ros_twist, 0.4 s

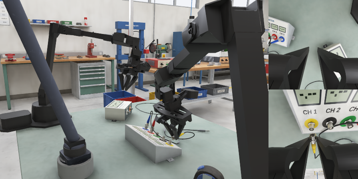R 315 -98 60, 29 -4 -96, 14 99 0, 13. L 321 202 169, -32 -6 -94, -12 99 -2, 18. Camera -213 -540 373, 60 77 -23, 79 -62 1

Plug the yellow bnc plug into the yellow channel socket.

right_twist: {linear: {x: 0.000, y: 0.000, z: -0.001}, angular: {x: 0.00, y: 0.00, z: 0.00}}
right_gripper: {position: 0.003}
left_twist: {linear: {x: 0.000, y: 0.000, z: 0.000}, angular: {x: 0.00, y: 0.00, z: 0.00}}
left_gripper: {position: 0.018}
